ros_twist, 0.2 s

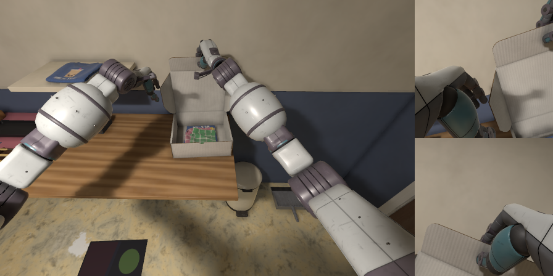R 1006 33 1190, 73 34 -59, 62 5 79, 0, tips 22 46 153, 29 67 155, 6 65 153. L 917 231 1083, 35 -22 -91, -93 -17 -32, 51, tips 22 -22 153, 30 -94 154, 6 -94 154. Base. Head 0 43. Camera 163 0 1504, 73 0 -68, 0 -100 0

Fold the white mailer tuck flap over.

right_twist: {linear: {x: -0.025, y: -0.001, z: -0.015}, angular: {x: -0.02, y: -0.27, z: -0.01}}
right_gripper: {position: 0.000}
right_thumb: {thumb_x: 0.000, thumb_y: 0.000, thumb_z: 0.000}
right_index: {index_x: 0.000, index_y: 0.000, index_z: 0.000}
right_middle: {middle_x: 0.000, middle_y: 0.000, middle_z: 0.000}
left_twist: {linear: {x: 0.000, y: 0.000, z: 0.000}, angular: {x: 0.00, y: 0.00, z: 0.00}}
left_gripper: {position: 0.051}
left_thumb: {thumb_x: 0.000, thumb_y: 0.000, thumb_z: 0.000}
left_index: {index_x: 0.000, index_y: 0.000, index_z: 0.000}
left_middle: {middle_x: 0.000, middle_y: 0.000, middle_z: 0.000}
cmd_vel: {linear: {x: 0.000, y: 0.000}, angular: {z: 0.00}}
head: {pan: 0.00, tilt: 0.00}
